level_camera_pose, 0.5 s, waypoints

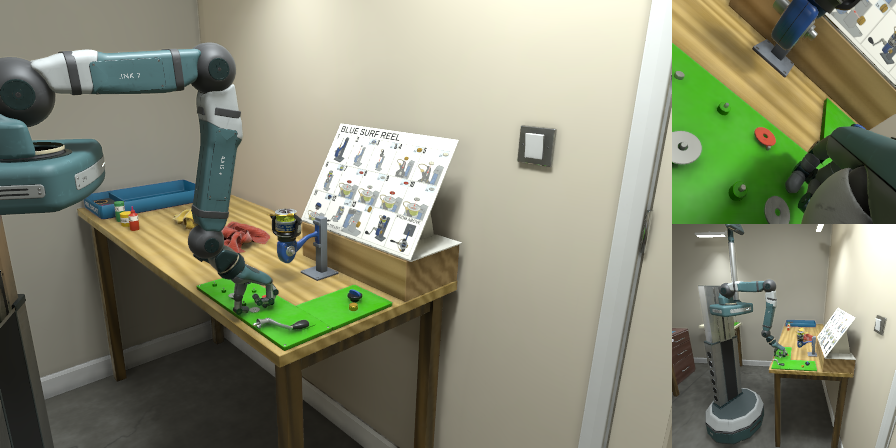R -193 585 1144, 0 100 0, 84 0 54, 21, tips 17 22 107, 17 71 108, 6 44 74. Base. Camera 1391, 0 30 95, 100 0 0
R452646536500600500584500554021t500500500i500500500m500500500 B500500500

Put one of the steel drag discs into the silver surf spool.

R452647536500600500584500554013t500505500i500493500m500500499
